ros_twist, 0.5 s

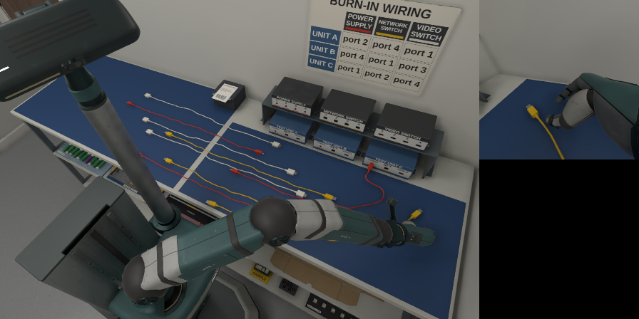R 615 554 903, 1 70 -71, 100 -1 0, 19, tips 15 23 125, 15 71 126, 6 43 74. Base. Camera 420 -37 1819, -38 49 -78, 86 51 -10

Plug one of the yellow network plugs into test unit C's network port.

twist: {linear: {x: -0.001, y: 0.047, z: 0.007}, angular: {x: 0.00, y: 0.00, z: 0.05}}
gripper: {position: 0.019}
thumb: {thumb_x: 0.000, thumb_y: 0.000, thumb_z: 0.000}
index: {index_x: 0.000, index_y: 0.000, index_z: 0.000}
middle: {middle_x: 0.000, middle_y: 0.000, middle_z: 0.000}
cmd_vel: {linear: {x: 0.000, y: 0.000}, angular: {z: 0.000}}
